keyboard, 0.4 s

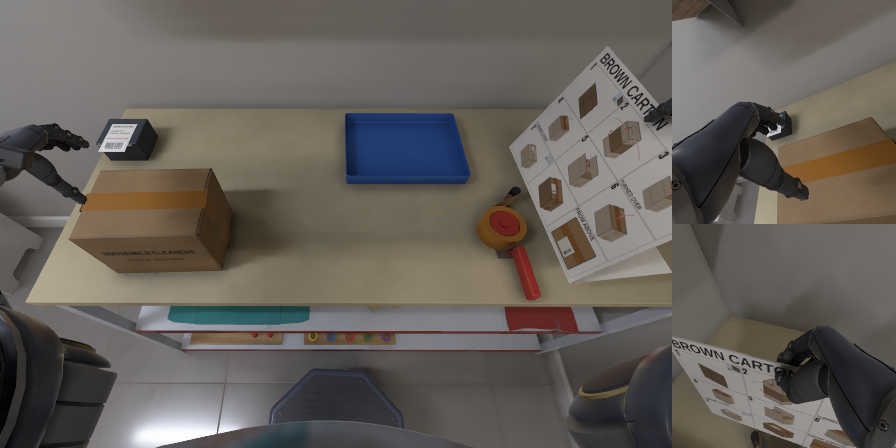R 578 392 460, -4 82 57, 100 5 0, 0, tips 16 45 121, 23 56 125, 5 56 124, -13 55 122, -27 56 108. L -452 422 365, 11 95 29, 21 26 -94, 91, tips 15 6 125, 21 -100 125, 4 -100 125, -13 -100 122, -28 -99 105. Base. Head 2 59. Camera 741, 0 86 52, 100 0 0

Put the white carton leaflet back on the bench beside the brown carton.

R> a85 r30 s11 q12 j2
